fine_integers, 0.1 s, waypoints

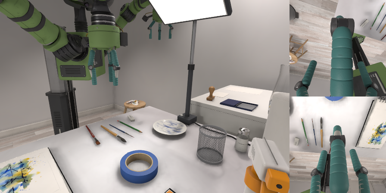R 298 -434 256, 0 0 -100, -8 -100 0, 58. L 471 2 404, 0 0 -100, 0 -100 0, 102. Camera 430 -883 336, -4 96 -27, 100 5 0
29803,-43385,25627,31368,-1303,-42,5819,47077,176,40355,31415,20,18,10200

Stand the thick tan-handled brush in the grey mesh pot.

29717,-41382,17627,31218,-3349,-44,4625,46738,1295,40393,31411,35,2,10200
